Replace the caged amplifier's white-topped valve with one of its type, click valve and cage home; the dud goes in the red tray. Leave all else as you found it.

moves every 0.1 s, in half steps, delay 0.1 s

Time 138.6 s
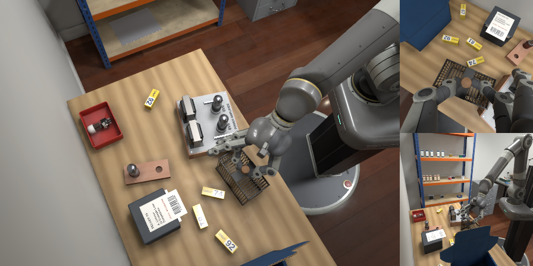C567 R545702307467586460419496558017t500478675i530603673m500519678r470601674e627570365

R500454500i500496502r500498500
R500428502500500500500t500518493i500499500m500470486r500498501
R497410508500502500500t500522490m500465482r500497501
R493400523500506500500t500525488i500499500m500461478r500496502
R487396541500508500500t500528486i500497501m500457474r500497501
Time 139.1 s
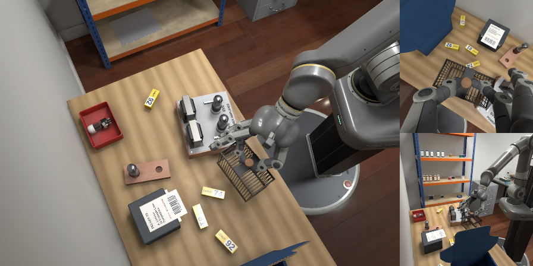C567 R544679311466586461420496560017t500479675i530598675m500518678r470597676e643568369

R481398560500512500500t500531484m500453470r500497501
R475404578500516500500t500532483i500497501m500451468
R470416593500520498500
R467434603500522498500
R464468609500524500500
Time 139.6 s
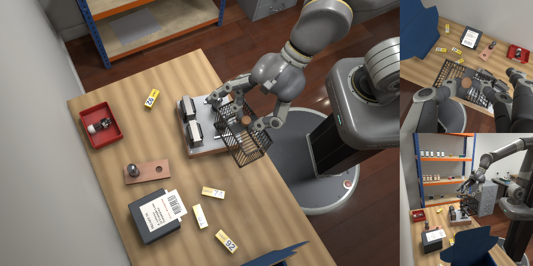C567 R536657335460586467432497573016t500479674i530595676m500519677r470594676e657569371

R466502607500524500500
R472524589502520500500
R478532568502514500500
R487524543502510500500
R491514525500506500500
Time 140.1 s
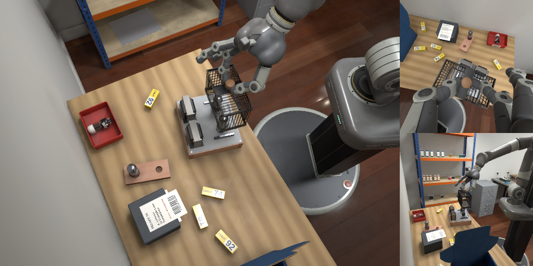C567 R530663354456586473443497582016t500479674i530595676m500519677r470594676e653569371

R497508512
R500502504502502500500
hold
hold
hold
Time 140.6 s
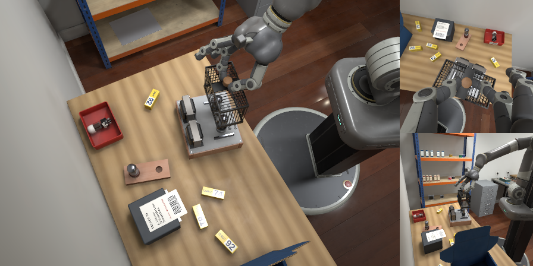C567 R530664355456586474444496583016t500479674i530595676m500519677r470594676e652569371

hold
hold
R500520500
R500544500
R500564500502502502500
R500572500
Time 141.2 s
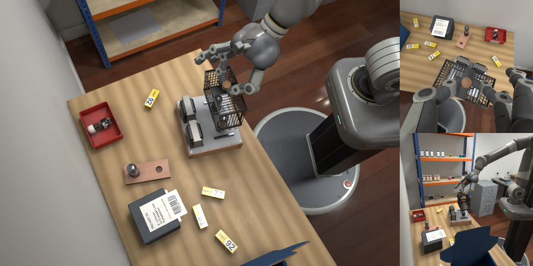C567 R529673355455586475445495583016t500479674i530595676m500519677r470594676e648568371

R502568500
R502560500500502500500
R502542500
R502526500
R500518500
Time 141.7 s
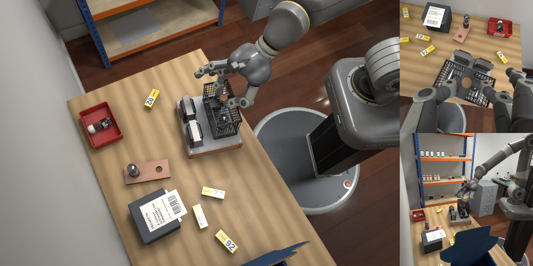C567 R530687355455586476446495584016t500479674i530595676m500519677r470594676e640568371

R500516500
R500514500502500500500
R502512500
R502508500
hold
